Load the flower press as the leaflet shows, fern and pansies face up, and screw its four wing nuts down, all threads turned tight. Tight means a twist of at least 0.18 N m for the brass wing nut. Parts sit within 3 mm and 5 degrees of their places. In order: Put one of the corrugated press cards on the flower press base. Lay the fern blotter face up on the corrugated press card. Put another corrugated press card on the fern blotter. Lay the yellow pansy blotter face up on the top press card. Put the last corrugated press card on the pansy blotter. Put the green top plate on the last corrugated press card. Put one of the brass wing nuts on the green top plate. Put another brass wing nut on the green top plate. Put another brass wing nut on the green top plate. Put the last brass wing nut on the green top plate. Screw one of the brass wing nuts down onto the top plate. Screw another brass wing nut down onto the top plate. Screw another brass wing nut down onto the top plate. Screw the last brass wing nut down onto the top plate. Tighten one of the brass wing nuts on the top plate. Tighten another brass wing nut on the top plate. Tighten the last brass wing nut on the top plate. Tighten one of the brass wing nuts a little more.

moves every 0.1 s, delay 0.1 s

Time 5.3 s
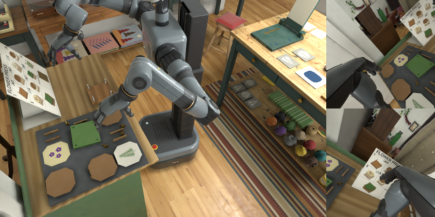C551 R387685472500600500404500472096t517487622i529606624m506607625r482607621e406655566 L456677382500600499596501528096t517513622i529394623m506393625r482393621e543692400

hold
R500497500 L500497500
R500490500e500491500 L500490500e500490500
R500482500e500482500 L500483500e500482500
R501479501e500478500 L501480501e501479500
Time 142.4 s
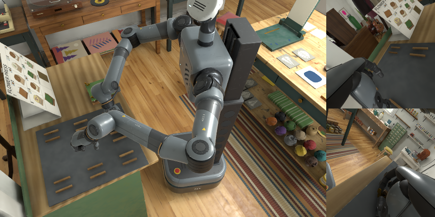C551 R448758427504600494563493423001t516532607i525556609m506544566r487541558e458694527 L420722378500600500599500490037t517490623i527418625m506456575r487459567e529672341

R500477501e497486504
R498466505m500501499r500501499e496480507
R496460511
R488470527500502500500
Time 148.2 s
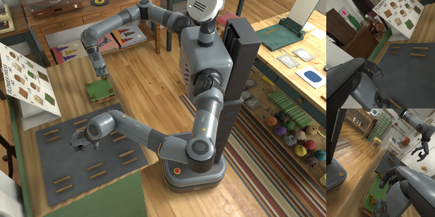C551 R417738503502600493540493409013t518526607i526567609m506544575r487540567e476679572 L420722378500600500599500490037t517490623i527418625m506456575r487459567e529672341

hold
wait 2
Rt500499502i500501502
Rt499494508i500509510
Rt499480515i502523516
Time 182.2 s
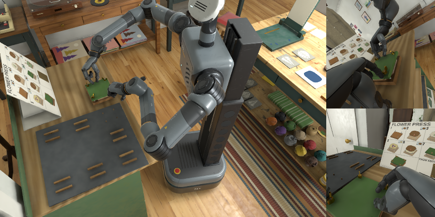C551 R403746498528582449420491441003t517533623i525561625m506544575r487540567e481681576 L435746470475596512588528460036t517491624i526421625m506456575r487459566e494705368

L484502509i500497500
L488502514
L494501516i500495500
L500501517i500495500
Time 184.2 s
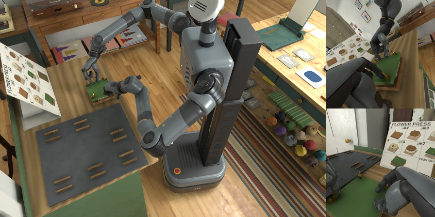C551 R403746497528582449420491441004t517532622i525561625m506544575r487540567e481681576 L430746474475596511588527461035t517490624i526421625m506456575r487459566e491705372

Rt489483502 L507501515i500495500
L511501510i500497500
Rt489484502 L514501504
L514501498
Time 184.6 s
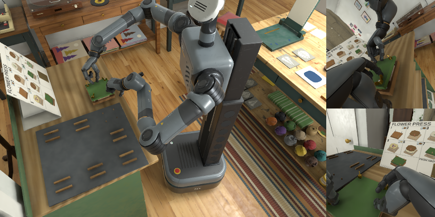C551 R403746498528581449420491441003t517532623i525561625m506544575r487540567e481681576 L433746478475596511588528461039t517490624i527414625m506456575r487459566e490707375

L511501492i500503500
L507501488i499504500e507496487
L501501485i499506500e507494486
Rt488483502 L495501485i499507500e507494487
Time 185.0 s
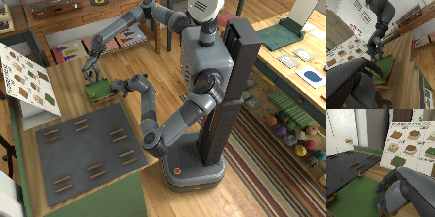C551 R403746498528581449420491441003t517533623i525561625m506544575r487540567e481681576 L438746475475596512588528461040t517491624i527412625m506456575r487459566e492707372

L487502484i499508500e505494490
L483502488i499506500e502495494
R502517501 L479503493e498497500
L480502501i500499500e494498506
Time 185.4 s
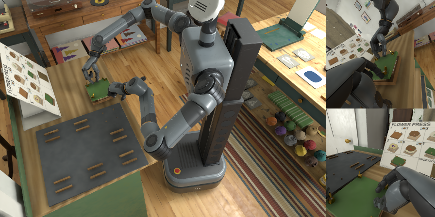C551 R403746498528581449420491441002t517534623i525561625m506544575r487540567e481681576 L435746470475596512587528460035t517491624i526422625m506456575r487459566e494705368

Rt488482501 L485502509i500497501e492500510
R503518503 L489502513i500494501
Li501493501
L496502505i501491500
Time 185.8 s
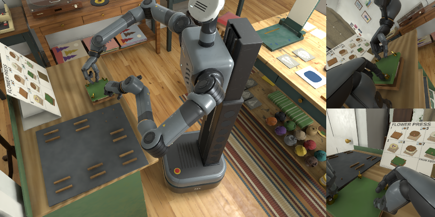C551 R403745498528582449420491441003t517533623i525561625m506544575r487540567e481681576 L431746473475596511588528461034t517490624i526424625m506456575r487459566e492705371

Li501491500
Li501490500
Li501491499
Li501492499
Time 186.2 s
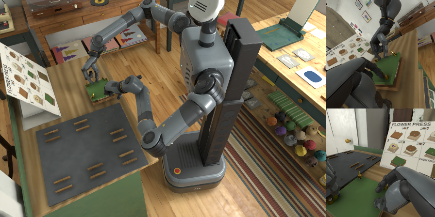C551 R403745498528582449420491441003t517533623i525561625m506544575r487540567e481681576 L431746473475596511588528461036t517490624i527419625m506456575r487459566e491705372

Li501493499
hold
L497501502
R503517502t487482501 L498498499i500499500
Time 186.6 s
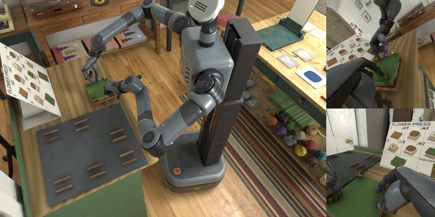C551 R403745498528581449420491441003t517533623i525561625m506544575r487540567e481681576 L430746473475596511588528461039t517491624i527413624m506456575r487459566e491705372

R502517502 L499494497
L499487498i500502501
L496483499i499504501
L489483498
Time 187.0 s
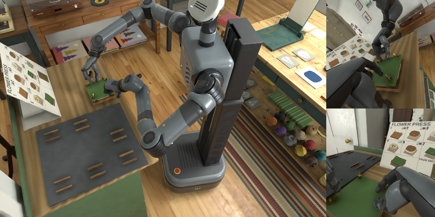C551 R403745498528581449420491441003t517532624i525561625m506544575r487540567e481681576 L431742472475596511588528461040t517491624i527413625m506456575r487459566e491703371

L481486494i499503500
L468492489e496486497
L458499485i500501500e495487499
L456502484e496490500
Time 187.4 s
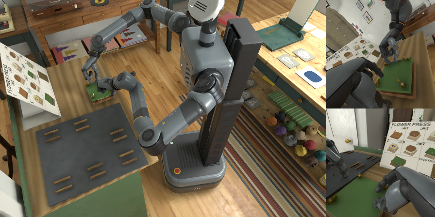C551 R402745498528581449420491441003t517532624i525561625m506544575r487540567e481681576 L422737469475596511588527461038t517491624i527417625m506456575r487459566e490698370

L461503486e496493502
L473507492
Rt487483500 L485511496
L493509499
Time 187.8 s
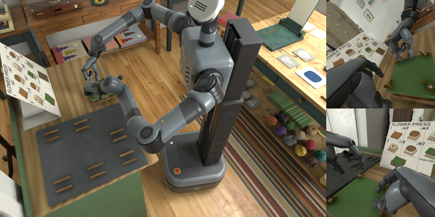C551 R402745498528581449420491441004t517532624i525561625m506544575r487540567e481681576 L409738464475596511588527461038t517490624i527417625m506456575r487459566e488695370

Rt487484500
hold
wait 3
L498502502
hold
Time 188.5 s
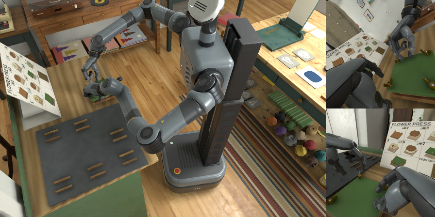C551 R403746497528581449420491441004t517532623i525561625m506544575r487540567e481681576 L408739463475596511588528461038t517490624i527417625m506456575r487459566e488696371

Rt488485501
hold
L497502501
hold
L500504503
L503508506
L503513507
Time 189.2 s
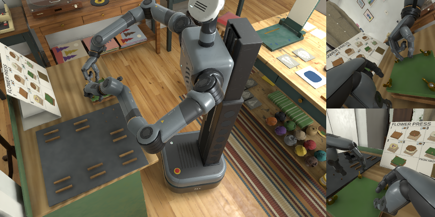C551 R403746498528581449420491441004t517532623i525561625m506544575r487540567e481681576 L408740464475596511588528461038t517490624i527417625m506456575r487459566e488697371

Rt487486501 L500518504
L502516504
L507508506500500500500
L510503504
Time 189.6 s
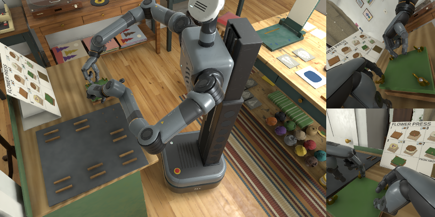C551 R403746498528581449420491441003t517532623i525561625m506544575r487540567e481681576 L410745466475596511588527461038t517490624i527417625m506456575r487459566e489701372

L512502499
L511502493i500503500
L507502487
Rt487486502 L500502485i499505500e507494488
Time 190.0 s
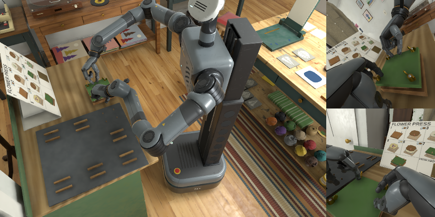C551 R403746498528581449420491441003t517533623i525561625m506544575r487540567e481681576 L415745466474596511588528461039t517490624i527414625m506456575r487459566e491702370

L494502485i499505499e505492490
L488502487
L483502490
Rt487484500 L481502497
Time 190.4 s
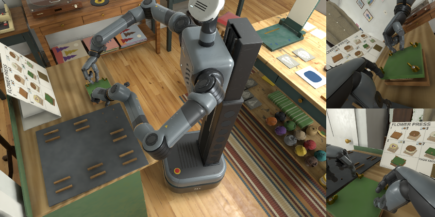C551 R403745498528581449420491441002t517534624i525561625m506544575r487540567e481681576 L415746460474596511588528461036t517490624i527420625m506456575r487459566e494700366

L481502504i500498500
L484503510i500496501
L488503514i500495501
L494502516i500494501
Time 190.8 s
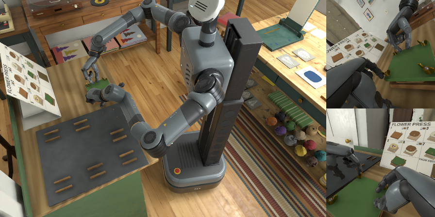C551 R403745498528581449420491441003t517533624i525561625m506544575r487540567e481681576 L409746460474596511588528461035t517490624i526422624m506456575r487459566e491700369

L501502518
Rt488485500 L507502516i500495500
L512502512
L514502505e503500496
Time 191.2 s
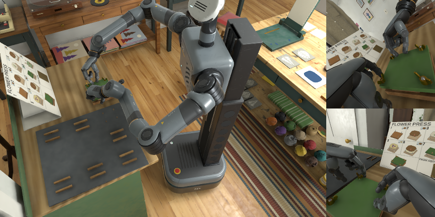C551 R402745497528581449420491441003t517532624i525561625m506544575r487540567e481681576 L410746465474596511588528461038t517490624i527415625m506456575r487459566e489701373

L514502498i500502500
L510502491i499504500
L506502487i499505500
L499502485i499506500
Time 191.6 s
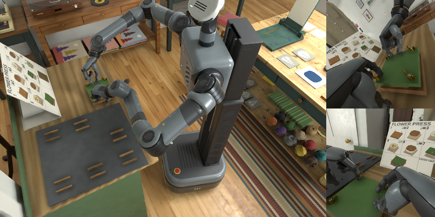C551 R403746498528581449420491441003t517532623i525561625m506544575r487540567e481681576 L415746466474596511588528461040t517491624i527412625m506456575r487459566e491702370

L494502485i499506499
L488502487i499506499
L483502491
Rt488485502 L481502498i500501500
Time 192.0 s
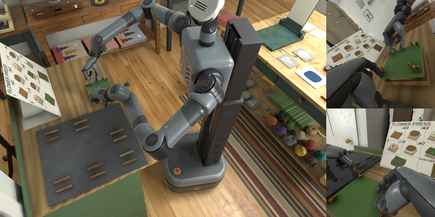C551 R403746498528581449420491441003t517533623i525561625m506544575r487540567e481681576 L415746459474596511587528460037t517491624i527419624m506456575r487459566e494700366

L481502505i500498501
L484502510i500496501
L489502514i500495501
L495503516i500494500
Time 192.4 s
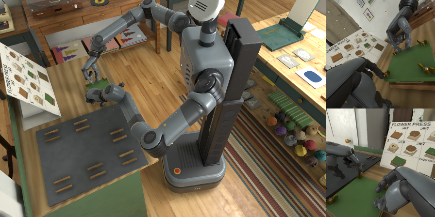C551 R403745498528581449420491441003t517533623i525561625m506544575r487540567e481681576 L409746460475596511588528461035t517490624i526422625m506456575r487459566e491700369

L501502518i500494500e493501510
L507502516i500495500
L512502511
L515502504
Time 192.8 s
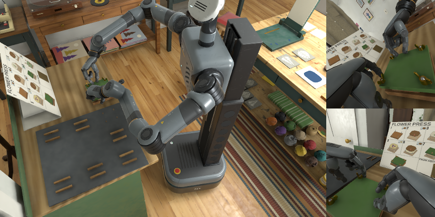C551 R402745498528581449420491441003t517532624i525561625m506544575r487540567e481681576 L410746466474596511588528461038t517490624i527415625m506456575r487459566e489701373

L514502497i500502500
Rt488485500 L510502491i499504500
L505502487
L499502485i499506500
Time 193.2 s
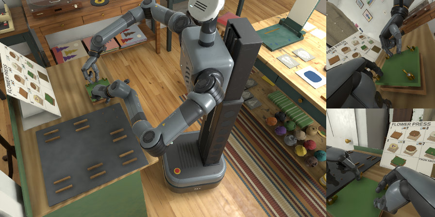C551 R403745498528581449420491441003t517533624i525561625m506544575r487540567e481681576 L416746465474596511588528461040t517491624i527413625m506456575r487459566e491702370

L493502485
L487502487i499505500
Rt488484501 L482502491
L481502497e493494504
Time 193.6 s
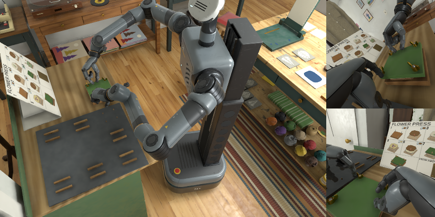C551 R403746498528581449420491441003t517533623i525561625m506544575r487540567e481681576 L415746459474596511587528460037t517491624i527419625m506456575r487459566e494701366

L481502505
L485502512i500497500
L489502515i500496500
Rt488485502 L496502516i500495500
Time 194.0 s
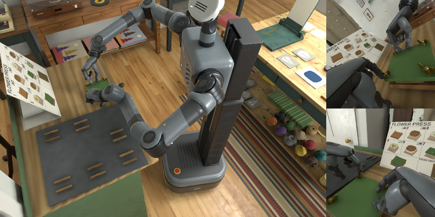C551 R403746498528581449420491441003t517532623i525561625m506544575r487540567e481681576 L409746460475596511588528461035t517490624i526422625m506456575r487459566e491699369

L503502518i500494500
L508501515
Rt488486501 L513502511i500497500
L514502504
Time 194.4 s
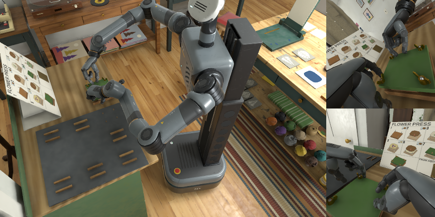C551 R402745498528581449420491441004t517532624i525561625m506544575r487540567e481681576 L410746466474596511588528461038t517490624i527416625m506456575r487459566e489701373

L514502497
L509501490i500503500
L505502486i499505500
L498502484i499506500e507493488
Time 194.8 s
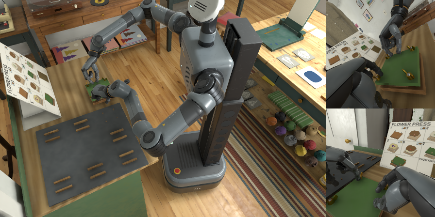C551 R403745498528581449420491441003t517533624i525561625m506544575r487540567e481681576 L416746465474596511588528461040t517491624i527413625m506456575r487459566e491702370

L492502485i499506500
L486502488i499505500
L482502492
R502517502 L481502498
